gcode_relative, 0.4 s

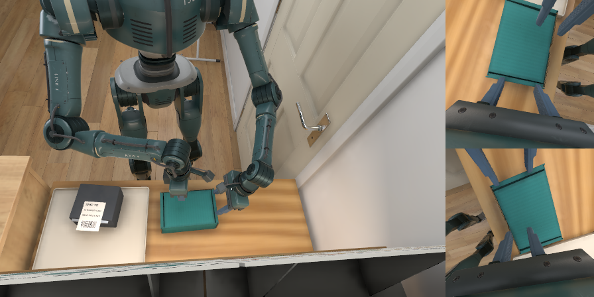R 454 -42 100, 9 7 -99, 93 -35 6, 30. L 508 68 67, -10 -41 -91, -97 23 0, 60. Base. Camera 763 -158 875, -46 32 -83, 36 92 16

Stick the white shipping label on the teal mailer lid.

T1 G91 G1 X10.9 Y-45.9 Z1.6 A-12.3 B-7.1 C-18.1 S30.5
T2 G91 G1 X5.3 Y-3.0 Z27.4 A0.1 B-0.1 C-0.6 S60.4
